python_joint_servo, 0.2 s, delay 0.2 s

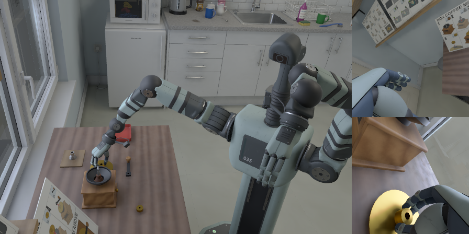R joints 139 51 -59 90 -42 -1 -39, 329 -630 24, -1 0 -100, 96 -29 -1, 21, tips 11 22 104, 20 56 105, 5 55 104, -9 36 47. L joints 170 9 51 74 75 -48 -33, 452 109 505, 0 0 -100, -100 0 0, 81, tips 13 10 103, 18 -89 104, 3 -89 105, -11 -90 102. Torso joints 646. Base. Camera 1088 230 1023, -71 -45 -54, -57 82 7
right.servo_j([2.430, 0.889, -1.030, 1.577, -0.728, -0.010, -0.687])
right.gripper.move(0.021)
right.move_thumb(0.011, 0.022, 0.104)
right.move_index(0.020, 0.056, 0.105)
right.move_middle(0.005, 0.055, 0.104)
right.move_ring(-0.009, 0.036, 0.047)
left.servo_j([2.961, 0.161, 0.894, 1.292, 1.301, -0.843, -0.582])
left.gripper.move(0.081)
left.move_thumb(0.013, 0.010, 0.103)
left.move_index(0.018, -0.089, 0.104)
left.move_middle(0.003, -0.089, 0.105)
left.move_ring(-0.011, -0.090, 0.102)
torso.move(0.646)
base.move(0.000, 0.000, 0.000)

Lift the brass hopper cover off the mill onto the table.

right.servo_j([2.575, 0.723, -1.197, 1.637, -0.794, -0.119, -0.609])
right.gripper.move(0.035)
right.move_thumb(0.012, 0.016, 0.104)
right.move_index(0.020, 0.063, 0.105)
right.move_middle(0.005, 0.063, 0.104)
right.move_ring(-0.009, 0.033, 0.053)
